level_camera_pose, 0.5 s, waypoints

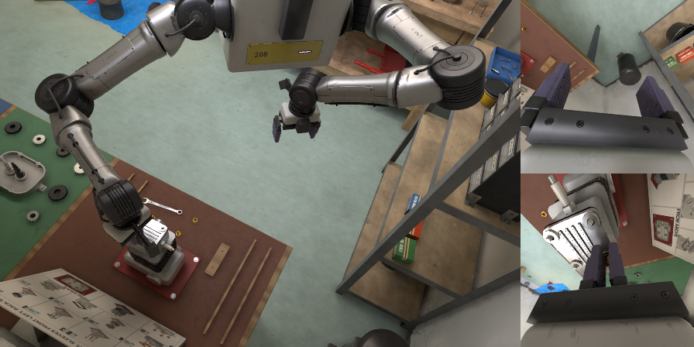R -207 917 386, 0 100 0, -60 0 -80, 9. L 194 845 685, 0 100 0, 98 0 22, 94. Base. Camera 1164, 10 84 54, 99 -12 0
R448729347500600500440500420009 L548711421500600500598500522094 B500500500

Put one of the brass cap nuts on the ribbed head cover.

R448730347500600500440500420024
